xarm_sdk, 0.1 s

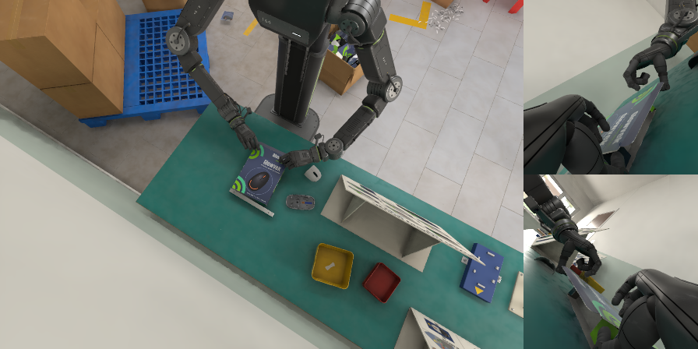R 445 81 825, 31 64 -71, 31 63 71, 18, tips 14 18 91, 14 61 92, 5 37 62, -8 34 56, -18 32 50. L 438 206 824, 40 -46 -79, -54 58 -61, 18, tips 14 -18 90, 14 -61 92, 5 -36 62, -8 -34 55, -18 -34 49. Base. Camera 783 312 1776, -26 -16 -95, -51 86 -1
right.set_servo_cartesian([444.7, 80.8, 824.5, 134.9, 0.0, 153.8])
right.set_gripper_position(194)
right.move_thumb(13.8, 17.8, 90.6)
right.move_index(14.1, 61.1, 91.6)
right.move_middle(5.4, 36.5, 62.3)
right.move_ring(-8.1, 34.0, 55.6)
right.move_little(-17.6, 32.5, 50.5)
left.set_servo_cartesian([438.1, 206.0, 824.0, -142.5, -0.6, -137.7])
left.set_gripper_position(190)
left.move_thumb(14.1, -17.9, 90.4)
left.move_index(13.8, -60.7, 91.8)
left.move_middle(4.8, -36.2, 62.0)
left.move_ring(-8.4, -33.7, 55.4)
left.move_little(-18.2, -33.8, 48.9)
base.move(0.0, 0.0, 0.0)

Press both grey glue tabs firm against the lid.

right.set_servo_cartesian([444.9, 80.8, 824.3, 134.9, 0.0, 153.8])
right.set_gripper_position(188)
right.move_thumb(13.9, 17.9, 90.5)
right.move_middle(5.4, 36.5, 62.4)
right.move_ring(-8.1, 34.0, 55.9)
right.move_little(-17.3, 32.4, 50.5)
left.set_servo_cartesian([437.3, 207.6, 825.4, -135.1, 0.0, -139.3])
left.set_gripper_position(191)
left.move_thumb(14.2, -17.6, 90.5)
left.move_index(13.7, -60.4, 92.0)
left.move_middle(4.8, -36.2, 61.5)
left.move_ring(-8.4, -33.7, 54.8)
left.move_little(-18.5, -33.8, 48.7)
